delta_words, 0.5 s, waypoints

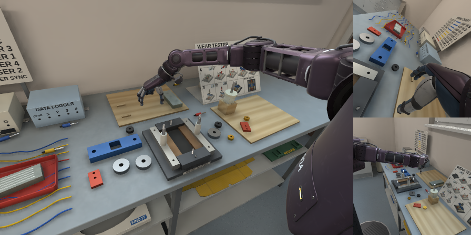R -71 409 623, 0 100 0, -99 0 -15, 68, tips 13 -1 105, 20 80 106, 5 80 106, -9 34 55, -18 33 50. Base. Camera 514, 4 61 79, 100 -7 0

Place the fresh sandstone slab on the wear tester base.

R right 0 open 1t500500500m500500500r500500499l500500500 B495410560
